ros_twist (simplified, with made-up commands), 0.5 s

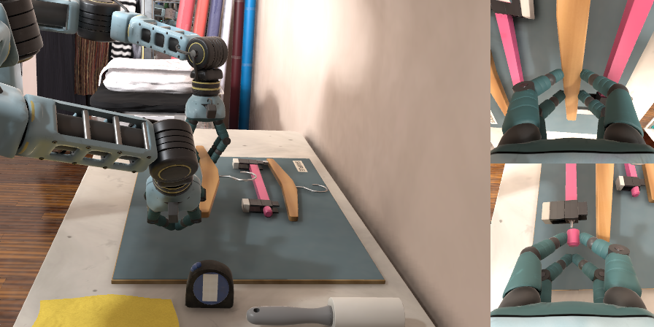R 305 -346 90, 31 62 -72, 91 -41 3, 12, tips 19 -12 131, 19 16 130, -19 5 131, -19 -6 131. L 486 -84 98, -2 -3 -100, -95 31 0, 21, tips 19 18 131, 19 -19 131, -19 -17 130, -19 16 131. Base. Camera -71 -1202 491, 48 82 -31, 87 -49 5

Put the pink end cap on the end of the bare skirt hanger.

right_twist: {linear: {x: 0.001, y: 0.004, z: -0.018}, angular: {x: 0.00, y: 0.00, z: 0.00}}
right_gripper: {position: 0.000}
right_thumb: {thumb_x: 0.000, thumb_y: 0.000, thumb_z: 0.000}
right_index: {index_x: 0.000, index_y: 0.000, index_z: 0.000}
right_middle: {middle_x: 0.000, middle_y: 0.000, middle_z: 0.000}
right_ring: {ring_x: 0.000, ring_y: 0.000, ring_z: 0.000}
left_twist: {linear: {x: 0.001, y: 0.000, z: -0.001}, angular: {x: 0.00, y: 0.00, z: 0.00}}
left_gripper: {position: 0.006}
left_thumb: {thumb_x: 0.000, thumb_y: 0.000, thumb_z: 0.000}
left_index: {index_x: 0.000, index_y: 0.000, index_z: 0.000}
left_middle: {middle_x: 0.000, middle_y: 0.000, middle_z: 0.000}
left_ring: {ring_x: 0.000, ring_y: 0.000, ring_z: 0.000}
cmd_vel: {linear: {x: 0.000, y: 0.000}, angular: {z: 0.000}}
